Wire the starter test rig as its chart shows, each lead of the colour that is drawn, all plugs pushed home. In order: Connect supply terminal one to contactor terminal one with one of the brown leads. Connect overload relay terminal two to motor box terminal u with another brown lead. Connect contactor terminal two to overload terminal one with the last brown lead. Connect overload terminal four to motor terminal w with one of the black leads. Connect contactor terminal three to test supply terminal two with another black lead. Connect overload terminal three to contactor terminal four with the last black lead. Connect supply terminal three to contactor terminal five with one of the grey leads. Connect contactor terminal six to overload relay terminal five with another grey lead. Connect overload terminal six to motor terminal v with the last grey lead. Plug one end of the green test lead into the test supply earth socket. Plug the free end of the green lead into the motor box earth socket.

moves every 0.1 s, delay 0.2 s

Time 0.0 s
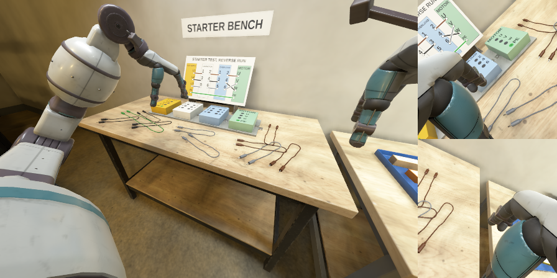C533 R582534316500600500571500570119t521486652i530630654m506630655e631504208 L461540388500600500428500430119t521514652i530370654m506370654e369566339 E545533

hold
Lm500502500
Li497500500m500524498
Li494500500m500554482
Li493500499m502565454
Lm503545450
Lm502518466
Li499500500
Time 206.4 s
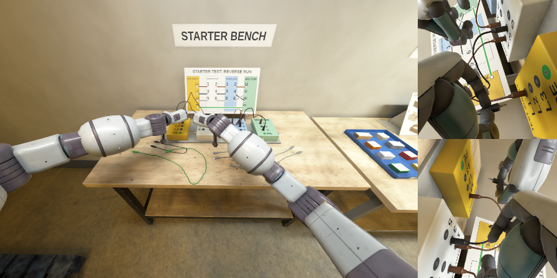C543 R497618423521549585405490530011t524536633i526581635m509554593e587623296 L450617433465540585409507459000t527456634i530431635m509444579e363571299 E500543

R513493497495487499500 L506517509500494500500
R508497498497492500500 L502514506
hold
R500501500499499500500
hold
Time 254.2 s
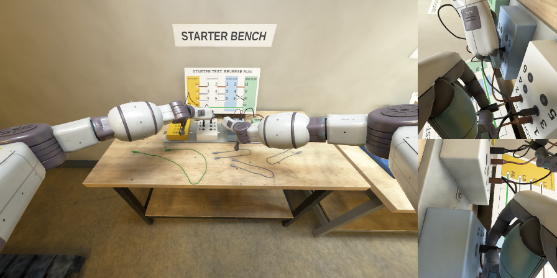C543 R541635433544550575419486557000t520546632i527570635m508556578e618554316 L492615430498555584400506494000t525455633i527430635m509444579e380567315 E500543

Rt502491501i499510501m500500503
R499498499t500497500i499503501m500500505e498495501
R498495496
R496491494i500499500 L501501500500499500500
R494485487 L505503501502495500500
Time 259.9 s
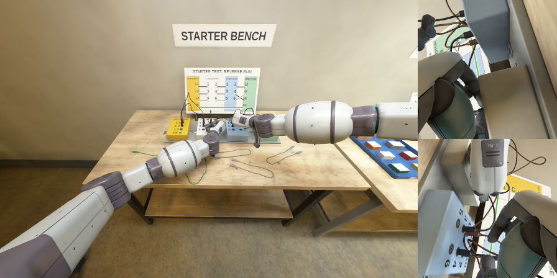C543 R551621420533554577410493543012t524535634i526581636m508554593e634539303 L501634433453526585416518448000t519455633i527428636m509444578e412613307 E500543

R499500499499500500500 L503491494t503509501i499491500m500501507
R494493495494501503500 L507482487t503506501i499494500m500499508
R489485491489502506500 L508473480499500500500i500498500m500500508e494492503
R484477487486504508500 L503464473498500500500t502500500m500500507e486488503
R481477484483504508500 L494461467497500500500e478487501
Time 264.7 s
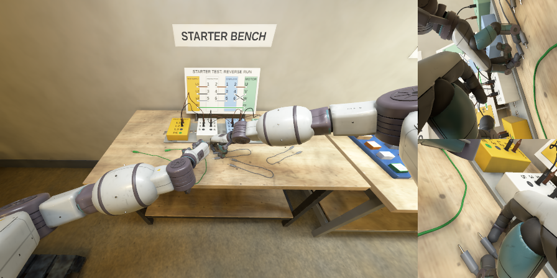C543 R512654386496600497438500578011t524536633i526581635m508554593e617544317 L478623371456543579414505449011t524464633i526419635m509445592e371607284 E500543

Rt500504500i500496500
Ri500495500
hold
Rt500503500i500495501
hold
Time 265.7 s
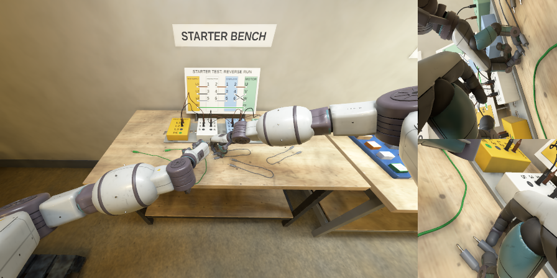C543 R512655386496600497438500578002t524541633i527572635m509554592e617544317 L478623371456543579414505449011t524464633i526419635m509445592e371607284 E500543

Rt501509497i501492497m500500496
Rm500500496
Rm500500496
Rt502509497i502492496m500500496
Rm500500496
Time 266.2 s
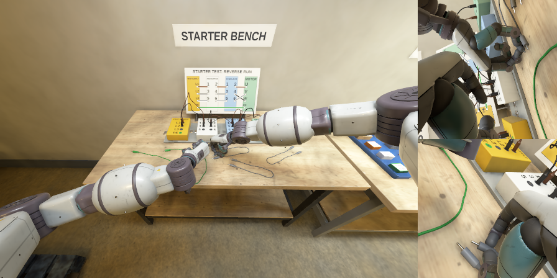C543 R512655386496600497438500578000t523543632i527569635m509553586e617544317 L478623371456543579414505449011t524464633i526419635m509445592e371607284 E500543

R500502501
Ri501491496m500501497
hold
hold
R500494500m500502498
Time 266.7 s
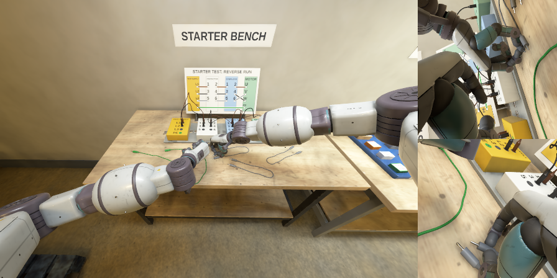C543 R512655386496600497438500578000t524544632i528569635m509554580e617544317 L478623371456543579414505449011t524464633i526419635m509445592e371607284 E500543

R500484500
R499470499500499500500
R498459498500497500500e503469497
R496450496500496500500e503461496
R494445495500495500500e502459495
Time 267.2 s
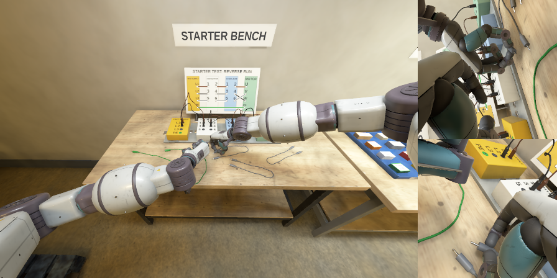C543 R512647386496600497437500578000t524544633i528569635m509556578e618541316 L478623371456543579414505449011t524464633i526419635m509445592e370607283 E500543

R493445492499495500500e502463494
R492443491499495500500e503465492
R490444489499495500500e502467492
R489444489500495500500
R489445488499496500500
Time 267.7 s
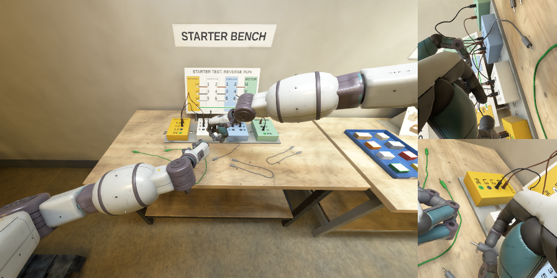C543 R509619382496600496431500573000t523544633i528569635m509556578e620522313 L478624371456543579414505449011t524464633i526419635m509445592e371607284 E500543

R489444489499496500500e502474491
R488444488499495500500e500475492
R487445488500495500500e500477492 L502500500
R488445487499495500500e499480493 L514497498
R488446487499495500500e498479494 L528495495
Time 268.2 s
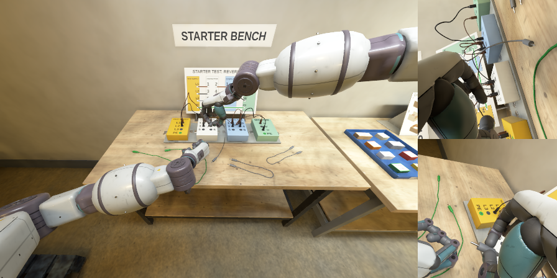C543 R504594377496600496426500567000t523544633i528569635m509556578e621508308 L478623371456543579414505449011t524464633i526419635m509445592e370607284 E500543

R489449488499496500500e497482495 L541494493
R490455490500496500500 L547496493
R493466492e496486496 L547501493
R495477494499498500500 L542508493
R495481496499498500500 L534513495e533517509
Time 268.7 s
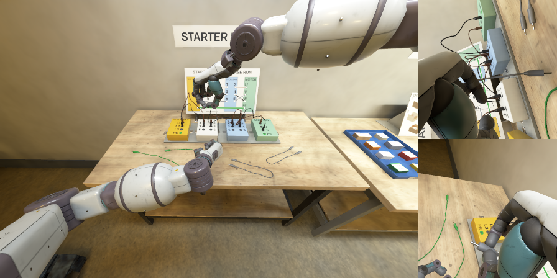C543 R497566371496600496421500561000t523544633i528569635m509556578e621499306 L495622368456543579414505449011t524464633i526419635m509445592e384613291 E500543

R495480497 L528515496e527512504
R496482496500499500500 L524520496e522511500
R496485495500499500500 L520519496e518511498
R498489497 L513512497e511506499
R499496499
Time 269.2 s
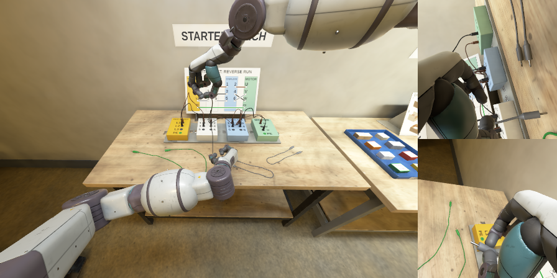C543 R495556368497600495419500559000t523544633i528569635m509556578e619494304 L510629365455543579414504449011t524464633i526419635m509445592e400621294 E500543

hold
hold
hold
hold
hold
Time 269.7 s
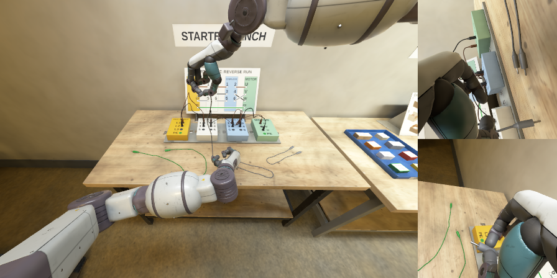C543 R495554368497600495419500559000t523544633i528569635m509556578e619493304 L513631365456543579414504449011t524464633i526419635m509445592e403623294 E500543

hold
hold
R500500494 L494510497
R501500487 L489520494501500500500
R502500482 L484528494
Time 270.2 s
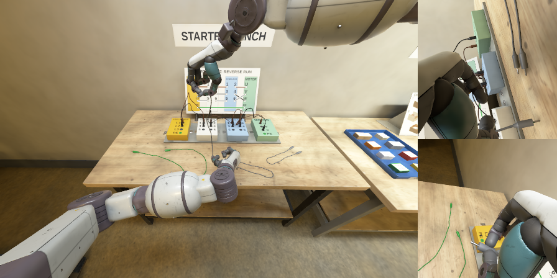C543 R495554367497600495419500559000t523544633i528569635m509556578e619493304 L512631365456543579414505449011t524464633i526419635m509445592e403623294 E500543

R502499482 L483527498e483503486
R501499483 L484523506e485499491
R501501485 L487518511e489497496
R501501491 L492510510
R501501496
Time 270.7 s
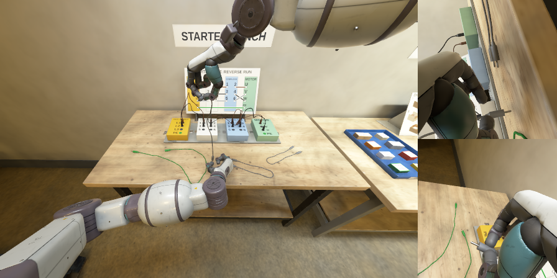C543 R495554359496600495419500559000t523544633i528569635m509556578e622492301 L505643365456542579414505449011t524464633i526419635m509445592e396624288 E500543

hold
hold
hold
L500501509
L499502517t500499500i500502500
